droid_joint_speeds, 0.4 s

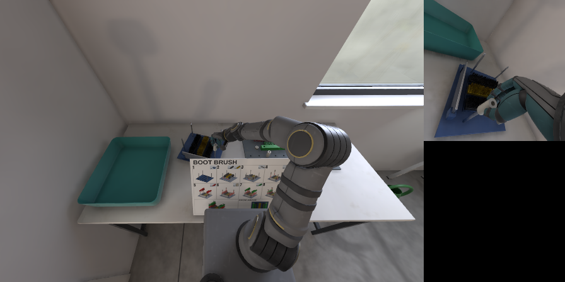R joints 30 28 42 115 34 15 -66, 492 138 147, -2 10 -100, 76 64 5, 12, tips 12 26 105, 20 52 105, 5 51 105. Torso joints 582. Base. Head 0 50. Camera 16 159 750, 64 0 -76, 0 -100 0

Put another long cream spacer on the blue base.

[0.00, 0.71, -0.17, -0.49, -0.04, 0.51, 0.02, 1.00, 0.000, 0.000, 0.000, 0.000, 0.000, 0.000, 0.000, 0.000, 0.000, 0.000, 0.000, 0.000, 0.000, 0.00, 0.00]
